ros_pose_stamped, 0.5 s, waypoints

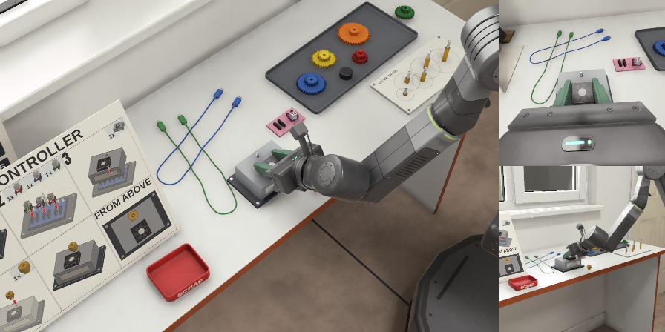R 586 332 802, 81 -14 -57, -17 -99 0, 39. Camera 64 1062 1980, 37 -47 -80, -79 -61 0
pose: {position: {x: 0.5857, y: 0.3321, z: 0.8023}, orientation: {x: 0.884, y: -0.076, z: 0.460, w: 0.040}}
gripper: {position: 0.0390}

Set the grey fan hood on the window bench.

pose: {position: {x: 0.5849, y: 0.3301, z: 0.8455}, orientation: {x: 0.884, y: -0.077, z: 0.459, w: 0.039}}
gripper: {position: 0.0005}
